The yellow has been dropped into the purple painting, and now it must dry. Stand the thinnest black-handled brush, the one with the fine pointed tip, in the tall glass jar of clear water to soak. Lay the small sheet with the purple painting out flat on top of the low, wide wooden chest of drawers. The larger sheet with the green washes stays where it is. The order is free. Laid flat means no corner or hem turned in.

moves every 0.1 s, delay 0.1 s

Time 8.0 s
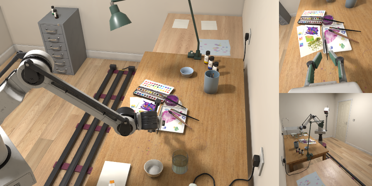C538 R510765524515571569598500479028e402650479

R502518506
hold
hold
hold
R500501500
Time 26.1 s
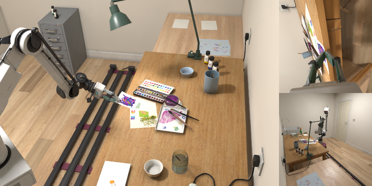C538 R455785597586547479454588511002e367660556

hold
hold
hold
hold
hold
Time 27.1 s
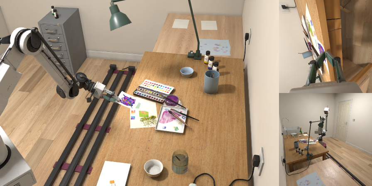C538 R455785597586547479454588511002e366660556

R499469500500500502500
R497459500501500505500
R496451500502500508500
R495445501503500510500
R494446501503500511500
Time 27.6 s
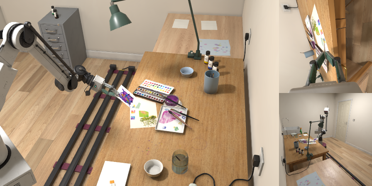C538 R454772597583551479450586512002e362649548

R494451501503500511500
R495462501503500509500
R497473501502500507500
R498485500
R499492500
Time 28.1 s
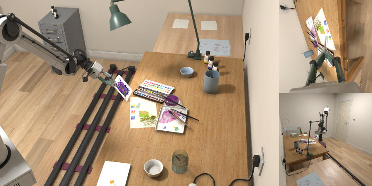C538 R452754598575563481439578515002e355634535

hold
R500499500
hold
hold
B501501500
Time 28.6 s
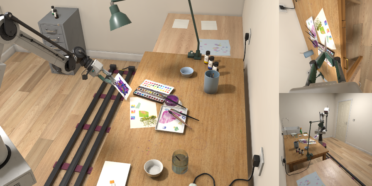C538 R452752598574564481438577516002e354633534

B504503500
B509506500
B514510500
B519514500
B523517500
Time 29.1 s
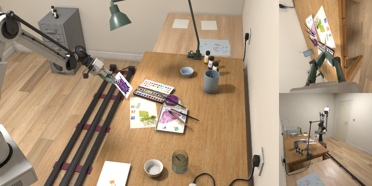C538 R453752602574564482438577516002e355633538

B527520501
B532522501
B536525500
B539529500
B542531501
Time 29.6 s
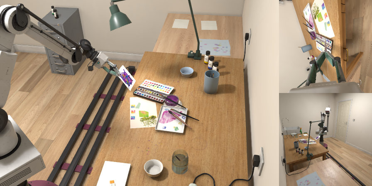C538 R458752621574564482437576516002e360633557

B546532501
B549534500
B551537500
B553539501
B555540501
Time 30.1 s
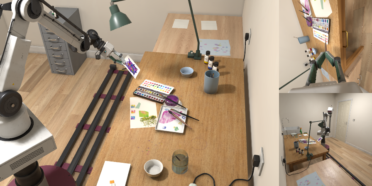C538 R465752652574564482438577515002e367633588

B557540501
B558541500
B558542500
B559542501
B559542501
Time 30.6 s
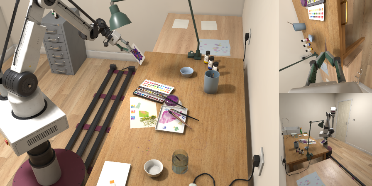C538 R473752690574564482437577515002e376633625

B559542501
B558541501
B557540500
B556539500
B554538501
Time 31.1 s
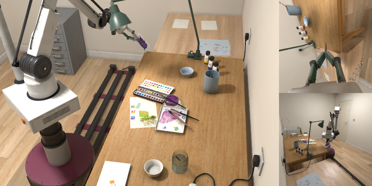C538 R483752729574564482437577515002e386633664

B551537501
B548535500
B546532500
B543529501
B539527501
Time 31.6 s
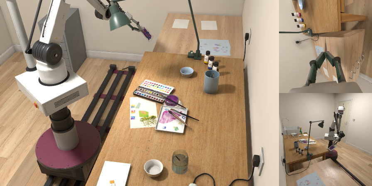C538 R491752762574564482437577515002e394633697

B535525500
B531523500
B527519500
B523516500
B519513500
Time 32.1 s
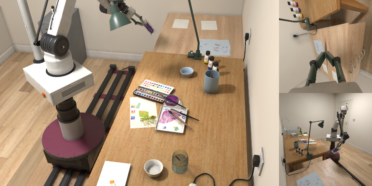C538 R496752785575564482437577515002e399633720

B514509501
B509507501
hold
hold
hold
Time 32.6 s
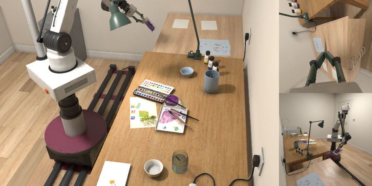C538 R498752793575564482437577515002e401633728

hold
hold
hold
hold
hold
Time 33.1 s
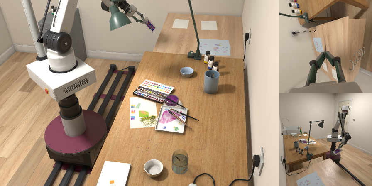C538 R498752793575564482437577515002e401633728

hold
hold
hold
hold
hold
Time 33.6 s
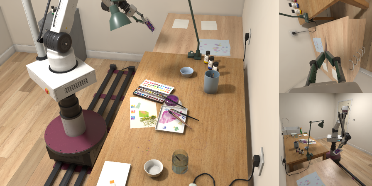C538 R498752793575564482437577515002e401633728

hold
hold
hold
hold
hold
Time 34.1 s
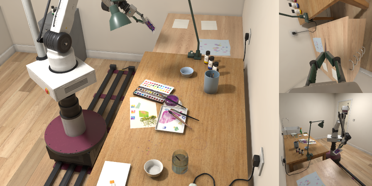C538 R498752793575564482437577515002e401633728

hold
hold
hold
hold
hold
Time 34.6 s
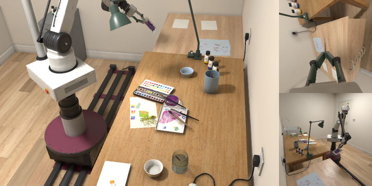C538 R498752793575564482437577515002e401633728

hold
hold
hold
hold
hold
